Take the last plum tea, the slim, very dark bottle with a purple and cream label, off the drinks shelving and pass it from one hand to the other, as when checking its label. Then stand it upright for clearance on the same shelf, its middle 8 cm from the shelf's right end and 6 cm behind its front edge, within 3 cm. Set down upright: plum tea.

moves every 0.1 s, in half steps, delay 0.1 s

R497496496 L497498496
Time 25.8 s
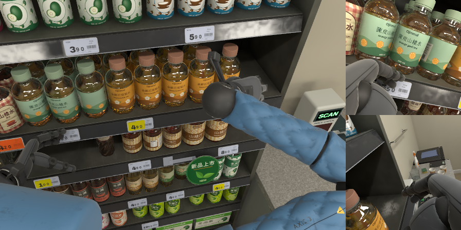C545 R545626404487560579599502515096t517487622i529606624m506607625r482607621e585611315 L431662375574551544544512411096t517513622i529394624m506393625r482393621e367703304

Le485492505
Le461478511
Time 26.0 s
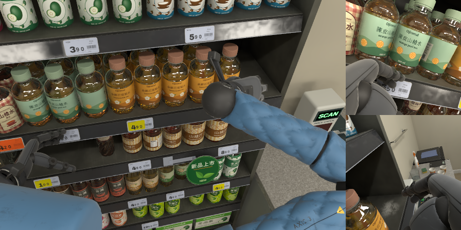C545 R545626404487560579599502515096t517487622i529606624m506607625r482607621e585611315 L431662375574551544544512411096t517513622i529394624m506393625r482393621e367703304

Le447466513
Le446462515
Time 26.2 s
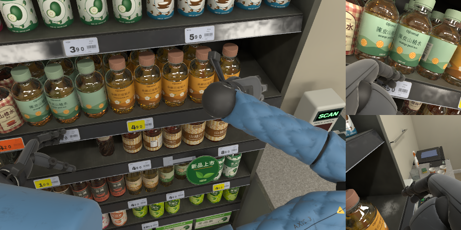C545 R545626404486560579599502515096t517487622i529606624m506607625r482607621e585611315 L431662375574551544545512411096t517513622i529394624m506393625r482393621e363701305

L499498494t500498501i500502501m500503500r500503500e453466510
L500508488503498495500t500492502i499508501m500508500r501508500e474492490
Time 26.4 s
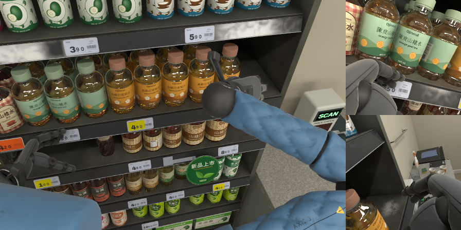C545 R545626404487560579599502515096t517487622i529606624m506607625r482607621e585611315 L431662375574551544545512411096t517513622i529394624m506393625r482393621e357697307

L503522479507494491500t500489501i499511501m500512500r501512500e496524464
L505542471509490482500t500492501i499506500m500505500r500505500e510552429
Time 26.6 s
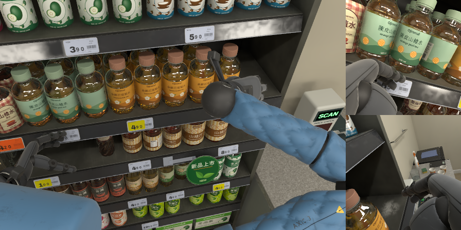C545 R545626404487560579599502515096t517487622i529606624m506607625r482607621e585611315 L431664374574549546546513412093t517508623i528400625m506398625r482398621e354695306

L506554466512486476500t500495500i500504500m500505500r500505500
L501560473516484473500t500497500i500502500m500502500r500503500
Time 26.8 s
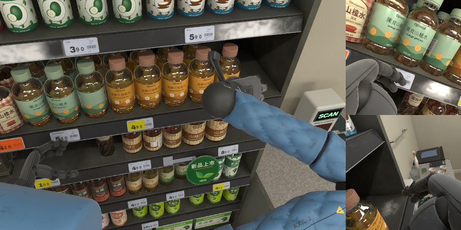C545 R545626404487560579599502515096t517487622i529606624m506607625r482607621e585611315 L432669371576541551551512415082t517502624i528404625m506403625r483403621e355701299

L500558488517484471500t500492501i500506501m500504500
L497554509515484471500t500499500i500501500m500501500
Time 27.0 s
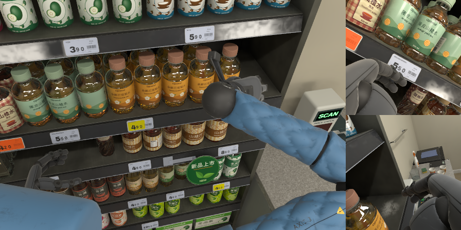C545 R545626404486560579599502515096t517487622i529606624m506607625r482607621e585611315 L432675369576530558557512419079t517501624i528406625m506405625r483405621e358708286

L493548528515482471500m500501500e557530431
L488540547517482471500e567524456
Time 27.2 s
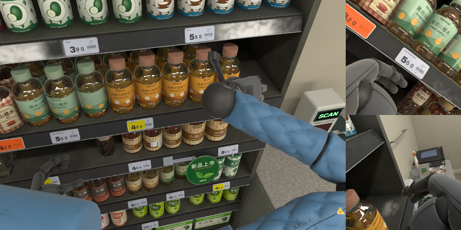C545 R545626404486560579599502515096t517487622i529606624m506607625r482607621e585611315 L432681371575518564563509423075t517498624i528408625m506406625r483406621e363713275

L485534564515484471500e572520483
L481526576516484473500e581516508
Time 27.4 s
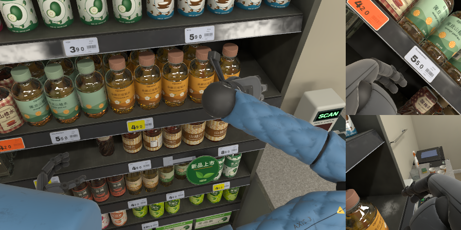C545 R545626404487560579599502515096t517487622i529606624m506607625r482607621e585611315 L431685378572505569569507428077t517500624i528406625m506406625r483406621e370715270

L479520579514484475500e591512519
L482514562509488480500
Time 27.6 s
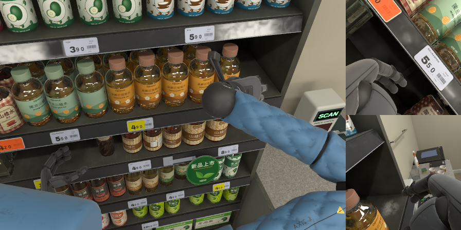C545 R545626404487560579599502515096t517487622i529606624m506607625r482607621e585611315 L429687387568494573573504432077t517500624i528406625m506406625r483406621e379717270

L488506539506492487500
L493500517
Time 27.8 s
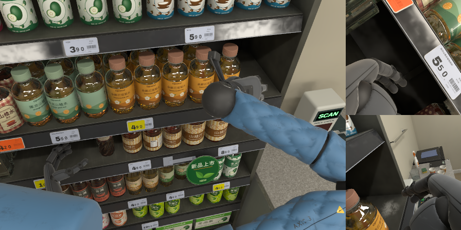C545 R545626404487560579599502515096t517487622i529606624m506607625r482607621e585611315 L427689393565488575576500435077t517500624i528406625m506406625r483406621e388718272

L494498503
hold
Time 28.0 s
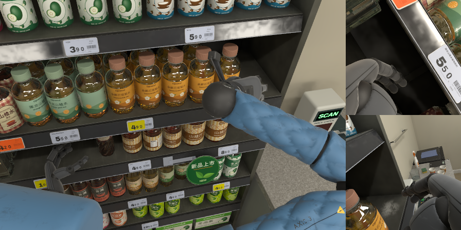C545 R545626404487560579599502515096t517487622i529606624m506607625r482607621e585611315 L427689395564486576576500436077t517500624i528406625m506406625r483406621e392718273

hold
hold
